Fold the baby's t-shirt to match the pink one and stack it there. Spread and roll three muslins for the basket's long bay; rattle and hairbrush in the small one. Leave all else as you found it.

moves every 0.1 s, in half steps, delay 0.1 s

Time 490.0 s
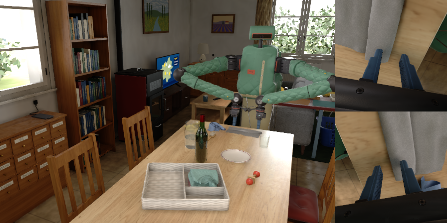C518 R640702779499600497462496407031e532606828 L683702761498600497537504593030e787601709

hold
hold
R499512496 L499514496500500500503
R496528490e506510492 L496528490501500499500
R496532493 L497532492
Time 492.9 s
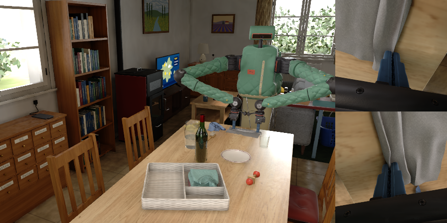C518 R638709774499600497463497407003e533609827 L681709757499600498538503593002e787604710

hold
hold
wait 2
R516490541503500500500 L516492541501500499500e496502499
R528484574508500497500 L531484574506500497500e500504500
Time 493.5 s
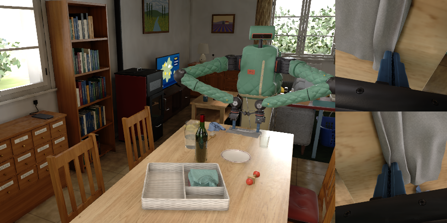C518 R638709775499600497463497407003e533609827 L681709757499600498538503593002e787604710

R521484552514502494500 L523482554513500496500e506498500
R504486510518500493500 L506486511518500493500
R497488489521500490500 L496488490523500492500
R496490484524500490500 L494490486524500490500
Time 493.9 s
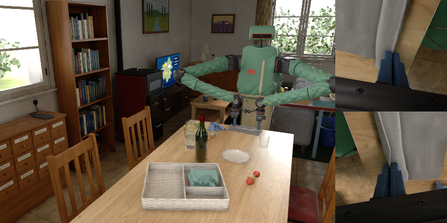C518 R642706784502600506463506407003e533608828 L685706766502600506537494593002e787603710

R493492487527500490500 L494492486525500489500
R494492489528500489500 L496494487528500489500
R496494487528500489500e510502482 L496494487528500489500
R494496486531500489500 L494494486530500487500
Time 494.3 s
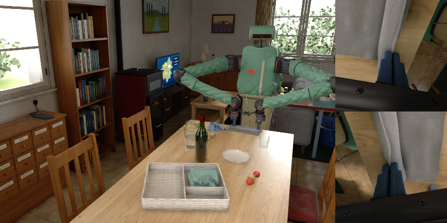C518 R640704780511596527464530411003e533608827 L684704762511596527536470589002e787603710

R494498486533500487500 L496496487533500487500e479516499
R494500489533500487500 L494500489533500487500
R494500489533500487500 L494500486533500487500
R494500489530500487500 L496500487531500486500
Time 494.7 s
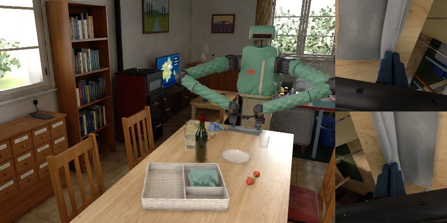C518 R639704777520585549468553421003e536610823 L682704759520585549532448579002e785605709

R496500490530500487500 L496502490530500487500
R496502490528500489500 L494504492527500490500
R496504490527500490500 L497504492527500490500
R496504490524500490500e524526473 L497504492525500489500e470530501
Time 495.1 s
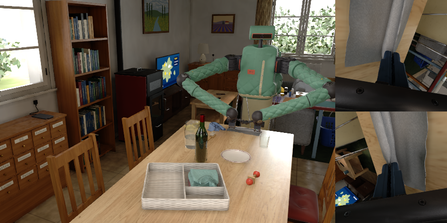C518 R638705774527570566474571435002e539616819 L681705756526571566527429565002e781612710

R497504492523500492500 L497504492521500490500e467530501
R499506493518500493500 L496506493518500493500e470526501
R499504499510500496500 L499504496510500496500
R500498500
